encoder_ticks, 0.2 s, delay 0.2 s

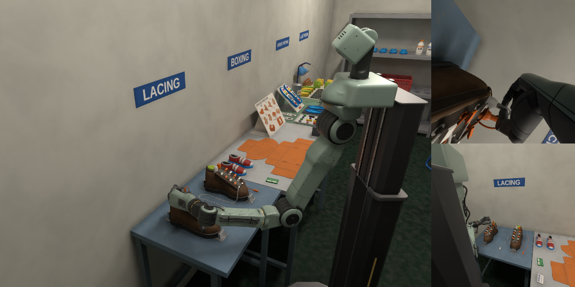R joints -11 17 85 -81 -63 -4, 702 -126 189, 4 -99 -14, 99 2 13, 0, tips 22 44 127, 25 67 129, 8 52 86, -13 48 76. Torso joints 654. Base. Camera 508 1066 1002, 2 -90 -43, -100 -2 -1
1921,2243,3014,1122,1327,2003,0,22,44,127,25,67,129,8,52,86,-13,48,76,654,0,0,2048

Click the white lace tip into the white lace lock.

1922,2241,2999,1113,1331,2024,0,26,69,111,31,41,112,8,52,79,-13,49,71,654,0,0,2048
